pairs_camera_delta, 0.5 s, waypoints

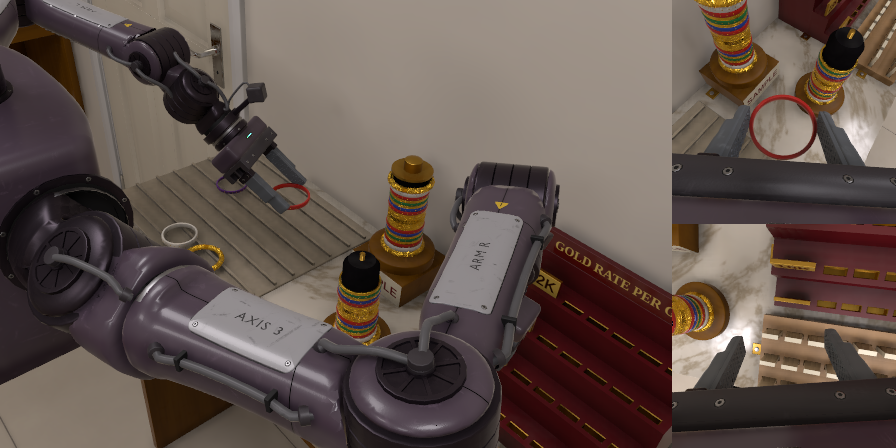R 174 150 854, -2 60 80, 78 52 -36, 78. L -74 -51 1044, 69 68 23, -31 57 -76, 65. Base. Camera 797, 5 -79 -61

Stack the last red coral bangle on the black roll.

R: position x=+1 y=+0 z=-1 rotation rx=+0.1 ry=+0.0 rz=+0.0 | L: position x=+113 y=+76 z=-104 rotation rx=-0.1 ry=+3.4 rz=+1.9 grip=-3 | base forward=+0 left=+0 turn_left=+0.0
